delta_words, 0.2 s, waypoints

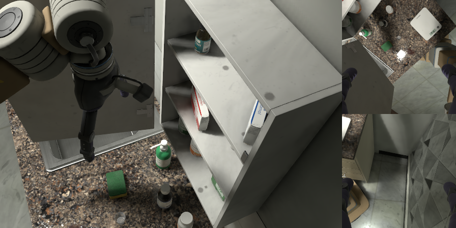R -357 759 -422, 66 73 18, 45 -19 -87, 126, tips 0 -74 146, 0 74 147. L -89 495 326, 2 100 4, -35 4 -94, 123, tips 0 70 146, 0 -70 147. Camera 2121, 4 82 57, 100 -4 0

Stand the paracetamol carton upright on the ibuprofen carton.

R right 0 tipaway 0 L right 19 down 8 away 24 tipaway 5 ccw 1 tipright 5 close 15t500492502i500513503
